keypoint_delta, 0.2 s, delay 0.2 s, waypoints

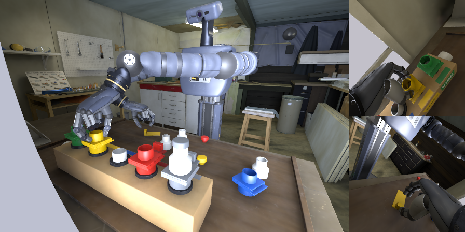R -138 262 714, 25 97 1, 97 -25 5, 35, tips 15 22 124, 23 72 126, 7 72 126, -10 40 66, -22 39 59. L -220 183 413, -2 100 -2, 77 3 64, 27, tips 15 -25 124, 24 -67 125, 6 -67 125, -10 -43 56, -22 -42 51. Base. Camera 321, 0 29 96, 100 0 0

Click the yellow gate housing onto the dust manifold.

R498502496496501501504498501t500499500i501501500m500500500r500500500l500500500 L499524498489499493513500511t504467488i497517494m500516493r500500500l501501501 B500500500
